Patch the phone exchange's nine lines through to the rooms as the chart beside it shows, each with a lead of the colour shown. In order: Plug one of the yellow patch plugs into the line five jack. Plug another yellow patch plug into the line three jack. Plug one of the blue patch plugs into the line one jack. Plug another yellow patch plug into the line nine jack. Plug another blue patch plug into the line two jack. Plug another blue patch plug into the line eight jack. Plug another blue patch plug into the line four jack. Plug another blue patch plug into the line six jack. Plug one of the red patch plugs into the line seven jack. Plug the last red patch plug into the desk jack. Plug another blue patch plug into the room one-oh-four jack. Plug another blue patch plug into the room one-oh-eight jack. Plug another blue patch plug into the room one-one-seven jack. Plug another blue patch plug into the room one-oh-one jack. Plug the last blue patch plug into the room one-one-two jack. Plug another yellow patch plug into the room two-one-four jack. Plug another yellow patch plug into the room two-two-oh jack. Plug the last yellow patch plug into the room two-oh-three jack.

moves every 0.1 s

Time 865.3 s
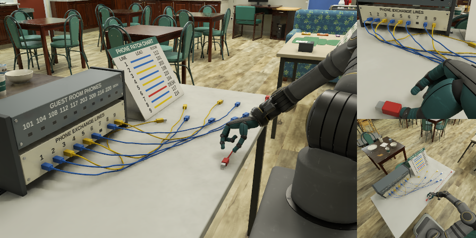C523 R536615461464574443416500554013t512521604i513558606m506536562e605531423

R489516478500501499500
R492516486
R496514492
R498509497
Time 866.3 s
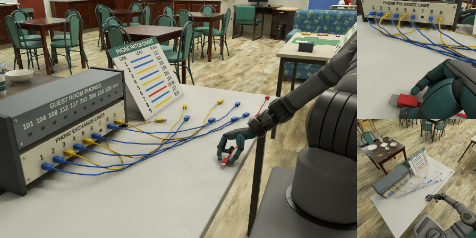C523 R534621456464574444416500554012t512522604i513557606m506536562e606533423

Rt501504500i501493499
Rt500505500i501493500
Rt500505500
Rt500502499i500498499
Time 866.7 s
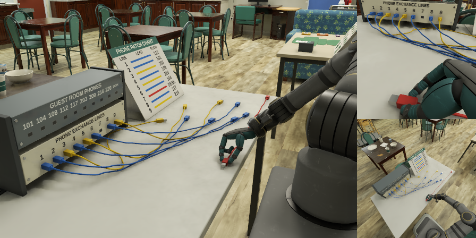C523 R534621456464574444416500554006t513525605i513551606m506536562e606533423

Rt501506498i501494497m500501499
Rt501510497i501491496m500500497
hold
Rt501510497m500500497
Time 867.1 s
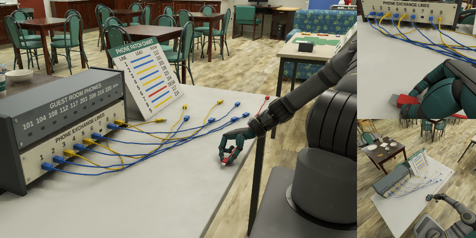C523 R534621456464574444416500554005t513526604i513550605m506536560e606533423

Rm500500497
hold
Ri502491497m500500497
hold
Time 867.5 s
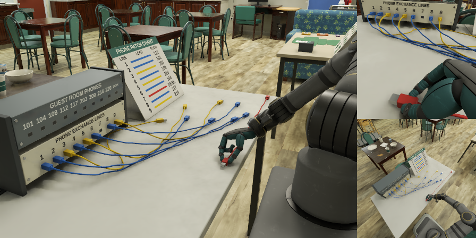C523 R534621456464574444416500554005t513526604i513550605m506537557e606533423

R499499501
R501493504i501491497m500500498
R501486507500502500500
R497479511500507500500
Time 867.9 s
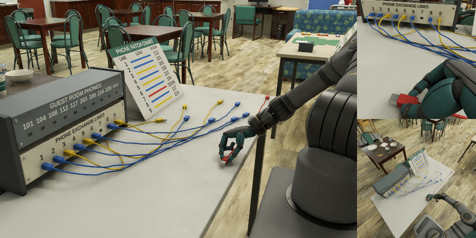C523 R535619457464574444416500555005t513526604i514550605m506537554e605532423

R490475514500512500500m500501498
R478476514500517500500
R468480514500520500500
R459485512500522500500
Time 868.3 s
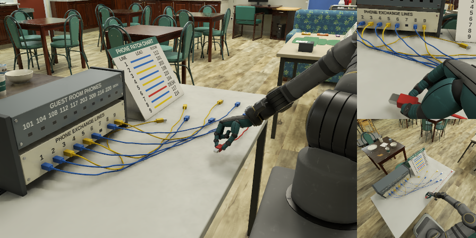C523 R529612461455574451426500568005t513526604i513550605m506538553e605527420

R455490510500523501500
R453493508500524500500
R452495507500524500500
R452495507500524500500
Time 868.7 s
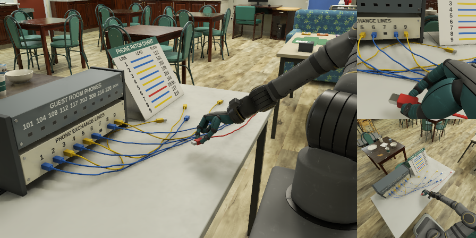C523 R514609465444574464446500584005t513526604i513550605m506538552e603527422

R452495507500524500500
R452495507500524500500
R452495506501524500500
R451495506501524500500
